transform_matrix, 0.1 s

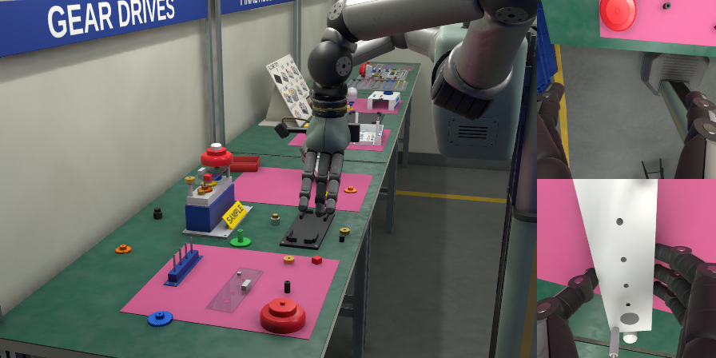R 480 -413 51, 0 0 -100, 91 41 0, 52, tips 0 -36 144, 23 33 147, 0 33 147, -23 33 147. L 301 432 262, 0 0 -100, 0 -100 0, 126, tips 0 76 145, 23 -103 129, 0 -74 147, -23 -103 129. Base. Camera 115 1469 642, 26 -91 -32, -96 -27 -1
right matrix: -0.412 0.911 0.004 0.480 0.911 0.412 -0.003 -0.413 -0.004 0.002 -1.000 0.051; gripper: 0.052; thumb: 0.000 -0.036 0.144; index: 0.023 0.033 0.147; middle: 0.000 0.033 0.147; ring: -0.023 0.033 0.147
left matrix: 1.000 0.000 -0.002 0.301 0.000 -1.000 -0.001 0.432 -0.002 0.001 -1.000 0.262; gripper: 0.126; thumb: 0.000 0.076 0.145; index: 0.023 -0.103 0.129; middle: 0.000 -0.074 0.147; ring: -0.023 -0.103 0.129
base: 0.000 0.000 0.000

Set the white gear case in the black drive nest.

right matrix: -0.549 0.836 0.005 0.476 0.836 0.549 -0.002 -0.388 -0.005 0.002 -1.000 0.054; gripper: 0.037; thumb: 0.000 -0.008 0.136; index: 0.023 0.019 0.144; middle: 0.000 0.019 0.144; ring: -0.023 0.018 0.144
left matrix: 1.000 0.000 -0.002 0.301 0.000 -1.000 -0.003 0.432 -0.002 0.003 -1.000 0.262
